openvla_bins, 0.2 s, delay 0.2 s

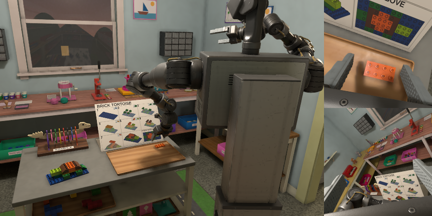R 295 -383 1315, -83 -3 56, 55 20 81, 110. L -23 188 1560, -32 61 72, 85 -15 50, 77. Base. Camera 738, 2 -95 -31

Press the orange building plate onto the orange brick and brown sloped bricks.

128 128 128 128 128 128 255 128 128 128 128 128 128 178 128 128 128
